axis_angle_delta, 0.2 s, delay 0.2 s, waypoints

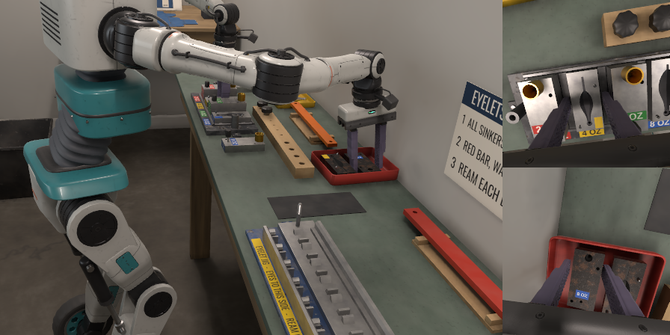R 548 -451 24, 15 -5 -99, -95 27 -16, 57. L 447 90 39, 0 0 -100, -33 -95 0, 57. Base. Camera -329 -1246 566, 50 74 -44, 84 -53 6

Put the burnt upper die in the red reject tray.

right position: -0.6 0.7 4.0; rotation: -0.70 0.50 -0.52 0.4; gripper: 5.7
left position: 0.2 0.3 3.8; rotation: -0.04 0.04 1.00 0.5
base: 0.0 0.0 0.0
